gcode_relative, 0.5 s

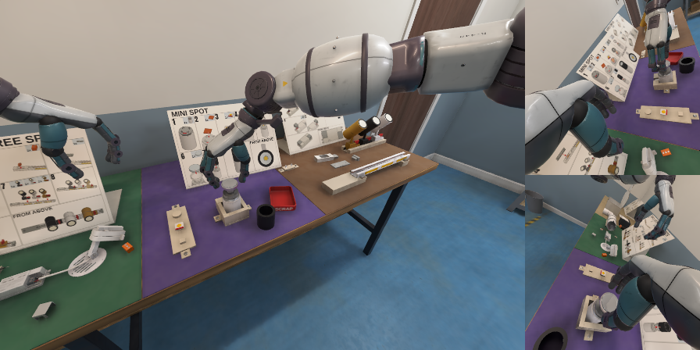R 726 -2 943, -1 0 -100, -4 100 0, 54, tips 22 21 154, 33 95 155, 9 95 154. L 725 311 1028, -1 0 -100, -82 57 1, 58, tips 21 -19 153, 33 -97 154, 9 -98 154. Base. Camera 262 -16 1261, 82 -15 -56, -18 -98 0

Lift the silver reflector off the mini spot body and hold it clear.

T1 G91 G1 X-0.2 Y0.0 Z-10.1 A0.0 B0.0 C0.0 S48.3
T1 M100 (thumb) 0.2 2.0 -0.6
T1 M100 (index) 0.0 -2.4 0.0
T1 M100 (middle) 0.0 -2.4 0.0
T2 G91 G1 X0.0 Y0.0 Z0.0 A0.0 B0.0 C0.0 S58.4
